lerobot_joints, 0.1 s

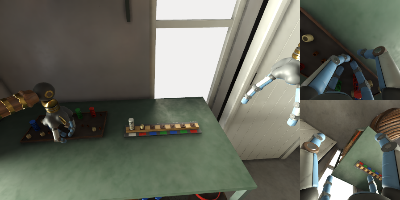R joints 70 104 -76 101 106 -101 -56, 628 -440 313, 0 0 -100, 0 100 0, 195, tips 0 -110 179, 109 0 179, 0 109 179, -109 0 179. L joints 79 85 -95 105 84 -86 38, 599 522 34, 0 0 -100, -98 -19 0, 70, tips 0 44 179, 13 1 180, 0 -45 179, -14 0 181. Torso joints 264. Base. Camera 122 9 672, 79 8 -61, 10 -99 0
{"right_j1.pos": 69.8, "right_j2.pos": 103.5, "right_j3.pos": -75.6, "right_j4.pos": 100.5, "right_j5.pos": 106.2, "right_j6.pos": -101.2, "right_j7.pos": -55.9, "right_grip.pos": 100, "right_thumb_x.pos": 0.0, "right_thumb_y.pos": -109.6, "right_thumb_z.pos": 178.9, "right_index_x.pos": 109.4, "right_index_y.pos": 0.0, "right_index_z.pos": 179.0, "right_middle_x.pos": 0.0, "right_middle_y.pos": 109.4, "right_middle_z.pos": 179.0, "right_ring_x.pos": -109.4, "right_ring_y.pos": 0.0, "right_ring_z.pos": 179.0, "left_j1.pos": 78.7, "left_j2.pos": 84.9, "left_j3.pos": -94.8, "left_j4.pos": 104.9, "left_j5.pos": 83.6, "left_j6.pos": -86.4, "left_j7.pos": 37.8, "left_grip.pos": 36, "left_thumb_x.pos": 0.0, "left_thumb_y.pos": 44.3, "left_thumb_z.pos": 179.1, "left_index_x.pos": 12.9, "left_index_y.pos": 0.8, "left_index_z.pos": 180.5, "left_middle_x.pos": 0.3, "left_middle_y.pos": -44.9, "left_middle_z.pos": 178.7, "left_ring_x.pos": -14.1, "left_ring_y.pos": 0.3, "left_ring_z.pos": 180.6, "t1.pos": 263.6, "forward.pos": 0.0, "left.pos": 0.0, "turn_left.pos": 0.0}

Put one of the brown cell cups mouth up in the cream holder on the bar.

{"right_j1.pos": 69.8, "right_j2.pos": 103.5, "right_j3.pos": -75.5, "right_j4.pos": 100.5, "right_j5.pos": 106.2, "right_j6.pos": -101.2, "right_j7.pos": -55.9, "right_grip.pos": 100, "right_thumb_x.pos": 0.0, "right_thumb_y.pos": -109.6, "right_thumb_z.pos": 178.9, "right_index_x.pos": 109.4, "right_index_y.pos": 0.0, "right_index_z.pos": 179.0, "right_middle_x.pos": 0.0, "right_middle_y.pos": 109.4, "right_middle_z.pos": 179.0, "right_ring_x.pos": -109.4, "right_ring_y.pos": 0.0, "right_ring_z.pos": 179.0, "left_j1.pos": 78.7, "left_j2.pos": 85.1, "left_j3.pos": -94.4, "left_j4.pos": 105.0, "left_j5.pos": 84.0, "left_j6.pos": -86.8, "left_j7.pos": 37.8, "left_grip.pos": 36, "left_thumb_x.pos": 0.0, "left_thumb_y.pos": 44.5, "left_thumb_z.pos": 179.1, "left_index_x.pos": 4.9, "left_index_y.pos": 1.4, "left_index_z.pos": 176.5, "left_middle_x.pos": 0.3, "left_middle_y.pos": -45.0, "left_middle_z.pos": 178.6, "left_ring_x.pos": -6.2, "left_ring_y.pos": 0.0, "left_ring_z.pos": 176.7, "t1.pos": 263.7, "forward.pos": 0.0, "left.pos": 0.0, "turn_left.pos": 0.0}
